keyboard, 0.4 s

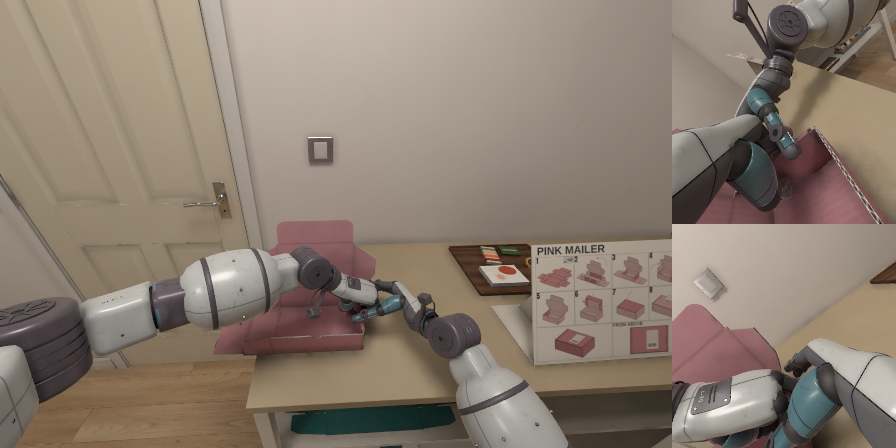R 77 575 531, -90 37 23, 28 11 95, 119, tips 21 -14 152, 30 128 154, 6 130 155. L 67 618 525, 6 97 24, -99 8 -10, 5, tips 21 -42 152, 30 -66 153, 5 -68 153. Base. Camera 1456, 0 52 85, 100 0 0

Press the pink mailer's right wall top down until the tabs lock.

R> a3 f9 w2 i4 q3 l1 L> x5 thumb -1 6 2 index 0 -3 1 middle 0 -1 1
